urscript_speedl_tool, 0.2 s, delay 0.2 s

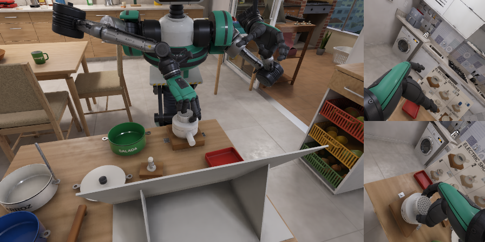R 21 399 590, -2 100 0, 68 2 -73, 49, tips 13 14 124, 25 77 125, 6 79 125, -10 43 56, -22 42 50. L 224 166 580, -52 29 -80, -85 -8 52, 96, tips 15 12 123, 24 -105 124, 6 -106 125, -10 -41 67, -21 -39 60. Base. Camera 508, 1 59 81, 100 -2 0

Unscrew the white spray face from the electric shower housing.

speedl(in_tool([0.005, 0.002, -0.001, 0.01, -0.02, -1.62]), a=5) # right
rq_move(164) # right
set_thumb([0.007, 0.000, 0.000]) # right
set_index([0.000, 0.000, 0.000]) # right
set_middle([0.000, 0.000, 0.000]) # right
set_ring([0.000, 0.000, 0.000]) # right
set_little([0.000, 0.000, 0.000]) # right
speedl(in_tool([0.000, 0.000, 0.000, 0.00, 0.00, 0.00]), a=5) # left
rq_move(0) # left
set_thumb([0.000, 0.000, 0.000]) # left
set_index([0.000, 0.000, 0.000]) # left
set_middle([0.000, 0.000, 0.000]) # left
set_ring([0.000, 0.000, 0.000]) # left
set_little([0.000, 0.000, 0.000]) # left
set_base([0.000, -0.001, 0.00])
